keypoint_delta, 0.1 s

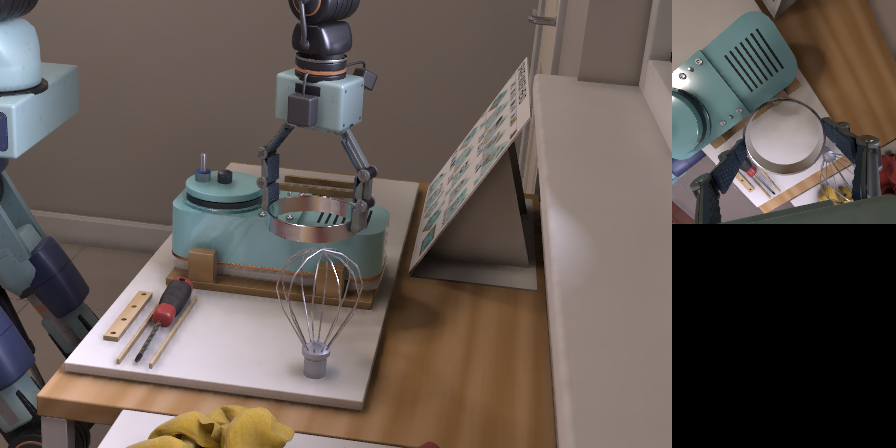R 1 485 1313, 1 100 0, 87 -1 -49, 119. Base. Camera 1366, 2 35 93, 100 -6 0

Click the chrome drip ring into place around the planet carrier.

R471479534506499496488502506 B500500500
